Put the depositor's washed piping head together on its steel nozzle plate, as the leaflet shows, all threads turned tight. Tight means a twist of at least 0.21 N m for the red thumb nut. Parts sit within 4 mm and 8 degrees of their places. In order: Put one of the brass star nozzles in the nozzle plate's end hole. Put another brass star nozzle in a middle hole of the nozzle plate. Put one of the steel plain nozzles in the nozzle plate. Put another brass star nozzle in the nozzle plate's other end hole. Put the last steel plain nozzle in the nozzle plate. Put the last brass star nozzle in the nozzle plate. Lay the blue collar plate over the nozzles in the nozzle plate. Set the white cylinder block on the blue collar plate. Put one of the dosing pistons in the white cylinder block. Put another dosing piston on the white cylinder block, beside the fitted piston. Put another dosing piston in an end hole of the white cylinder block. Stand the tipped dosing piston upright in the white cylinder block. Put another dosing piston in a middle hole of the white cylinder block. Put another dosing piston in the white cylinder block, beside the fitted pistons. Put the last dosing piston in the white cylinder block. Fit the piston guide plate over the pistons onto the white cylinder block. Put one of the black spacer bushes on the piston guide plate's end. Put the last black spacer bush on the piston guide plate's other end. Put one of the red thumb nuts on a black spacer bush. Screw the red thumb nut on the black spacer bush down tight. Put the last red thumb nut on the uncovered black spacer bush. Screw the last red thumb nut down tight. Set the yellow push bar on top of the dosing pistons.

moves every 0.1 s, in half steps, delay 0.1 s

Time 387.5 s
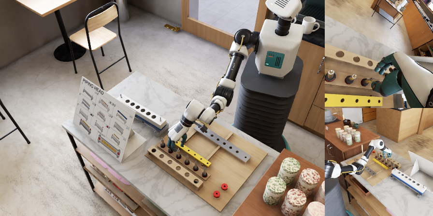C546 R498812481500600500413500450027t515526624i523568626m506568625r490540566l478539560e562797552

R504526505502502501500
R505534503
R504532500t500505500i500494500m500495500
R503526502
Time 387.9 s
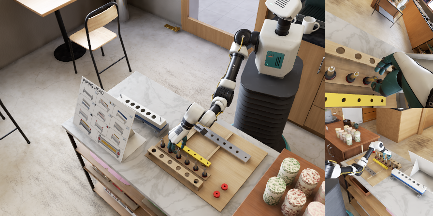C546 R498818482500600501413500451027t515526624i523568626m506568625r490540566l478539560e563800553

R503518502t500505500i500494500m500495500
R502506501t500504500i500494500m500495500
Rt500504500i500494500m500495500
Rt500504500i500493500m500495500
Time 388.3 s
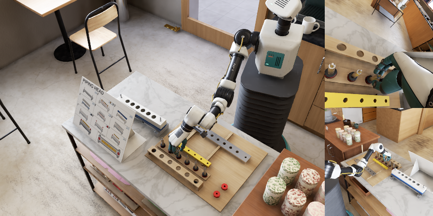C546 R498822482500600501413500451013t515532624i523560626m506561625r490540566l478539560e563801555

Rt500504500i500493499m500495500
Rt500504500m500495500
Rt500499500i500499499m500495500
Rm500495500
